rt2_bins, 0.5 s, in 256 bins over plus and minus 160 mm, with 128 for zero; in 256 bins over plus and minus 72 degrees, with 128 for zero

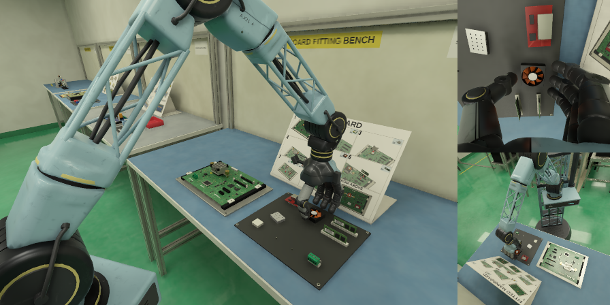R 587 -417 34, 0 0 -100, 79 -62 0, 62, tips 0 -44 176, 30 41 178, 0 41 178, -30 42 178. Base. Camera -105 -378 527, 86 30 -41, 31 -95 -5

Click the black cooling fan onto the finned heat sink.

0 128 128 122 128 128 128 150 128 129 128 128 127 128 128 128 128 128 127 128 128 128 128
